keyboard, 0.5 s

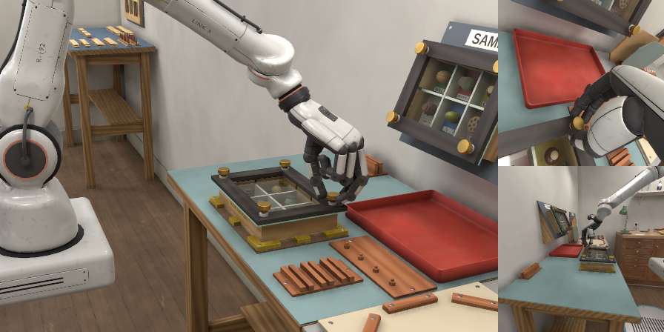R 173 462 1159, -1 100 -1, 93 0 -36, 20, tips 21 46 176, 34 87 178, 9 88 178, -14 57 94, -30 56 85. Base. Camera 555, 0 33 94, 100 -1 0

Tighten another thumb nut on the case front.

> d2 f1 w1 e42 x19 thumb 2 19 -7 index -2 -11 -4 middle 0 -6 -4 ring 0 0 -4 little 1 0 -5
